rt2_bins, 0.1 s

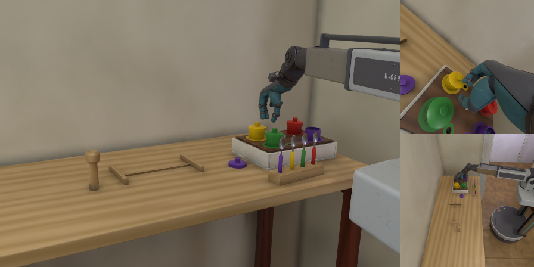R 825 13 139, 1 0 -100, 98 18 1, 30, tips 15 25 122, 24 70 123, 6 70 123, -9 31 78, -19 32 70. Base. Camera -462 670 464, 92 -30 -26, -31 -95 2

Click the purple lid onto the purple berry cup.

0 121 144 121 128 128 129 173 128 128 128 128 128 128 128 128 128 128 128 128 128 128 128 128 128 128
